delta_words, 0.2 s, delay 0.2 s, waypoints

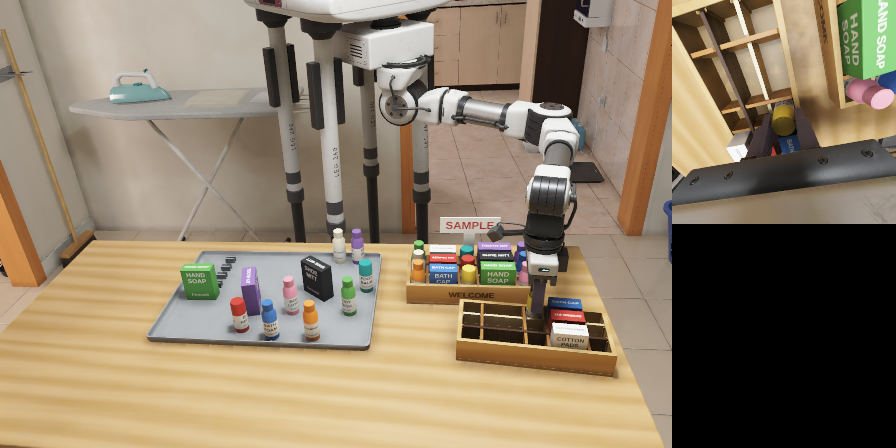R 334 679 869, 0 100 -1, 24 1 97, 29. Base. Camera 759, -4 49 87, 100 7 0

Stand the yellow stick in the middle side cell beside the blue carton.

R down 11 tipaway 0 open 10 B500500500
